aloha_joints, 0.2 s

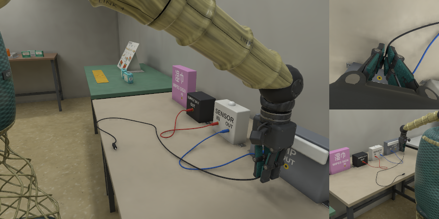R joints 112 37 34 68 -54 -59 4, 919 -446 57, 5 1 -100, -15 99 0, 11. Torso joints 637. Base. Camera 557 -849 400, 21 91 -35, 97 -22 0
[1.958, 0.637, 0.597, 1.186, -0.940, -1.022, 0.072, 0.09, 0.637, 0.000, 0.000, 0.000]

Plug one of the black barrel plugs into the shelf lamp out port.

[1.937, 0.610, 0.607, 1.144, -0.923, -1.032, 0.063, 0.00, 0.637, 0.000, 0.000, 0.000]
